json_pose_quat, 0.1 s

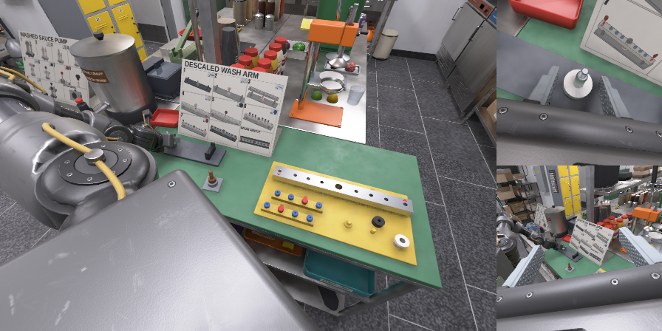R 325 11 581, 20 97 -10, 97 -19 15, 110. L 281 756 50, 54 53 -66, 70 -72 0, 58. Base. Head 50 49. Camera 101 60 632, 42 50 -75, 76 -64 0
{"right": {"position": [0.325, 0.011, 0.581], "rotation": [0.383, -0.540, -0.510, -0.549], "gripper": 0.110}, "left": {"position": [0.281, 0.756, 0.050], "rotation": [0.157, -0.844, -0.341, -0.382], "gripper": 0.058}, "base": [0.000, 0.000, 0.000], "head": [0.870, 0.852]}

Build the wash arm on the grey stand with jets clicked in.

{"left": {"position": [0.281, 0.756, 0.073], "rotation": [0.157, -0.844, -0.342, -0.383]}}
